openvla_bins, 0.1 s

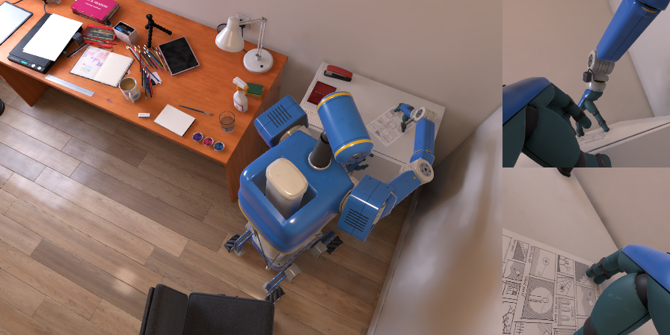R 748 -239 1835, 1 40 92, -11 -91 40, 96, tips 15 -12 123, 21 106 124, 4 107 125. L 555 -32 1726, 83 -3 56, -29 84 46, 25, tips 15 -19 124, 15 -74 125, 6 -44 74. Base. Camera 2389, -1 -41 -91

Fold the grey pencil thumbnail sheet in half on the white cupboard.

128 128 128 128 128 128 255 128 128 128 128 128 128 128 128 128 128 129 130 128 128 128 65 128 128 128 128 128 128 128 128 128 128 128 128
